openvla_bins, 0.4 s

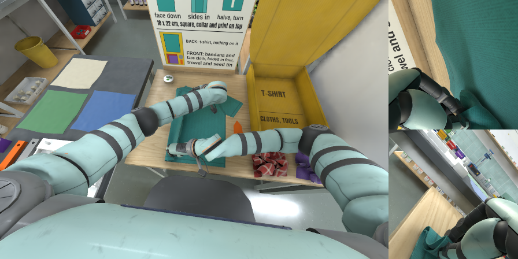R -90 102 548, -32 37 87, -92 -32 -21, 0, tips 11 32 106, 18 42 105, 4 42 106. L -21 -172 678, -80 19 57, -26 75 -61, 0, tips 13 -31 105, 18 -42 105, 3 -40 104. Base. Head 7 55. Camera 1345, -2 -46 -89

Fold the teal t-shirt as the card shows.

128 128 128 128 128 128 0 128 128 128 128 128 128 128 128 128 129 129 130 126 127 129 0 128 128 128 128 128 128 128 128 128 128 128 128 128 128
